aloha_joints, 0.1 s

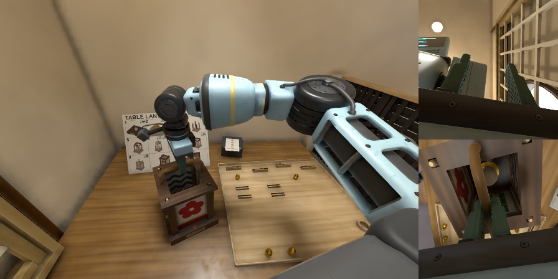R joints 113 18 -99 88 104 -86 -29, 462 -50 1107, -1 0 -100, 99 13 -1, 11. L joints -45 -2 2 117 2 88 6, 118 266 1051, 48 5 88, 4 100 -7, 52. Torso joints 513. Base. Camera 103 -26 1455, 78 -25 -57, -30 -95 0
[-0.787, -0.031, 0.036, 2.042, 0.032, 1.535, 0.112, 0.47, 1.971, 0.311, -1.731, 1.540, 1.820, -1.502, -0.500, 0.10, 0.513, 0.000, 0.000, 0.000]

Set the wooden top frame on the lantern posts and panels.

[-0.787, -0.031, 0.036, 2.042, 0.032, 1.536, 0.112, 0.47, 1.963, 0.311, -1.734, 1.542, 1.813, -1.495, -0.498, 0.00, 0.513, 0.000, 0.000, 0.000]
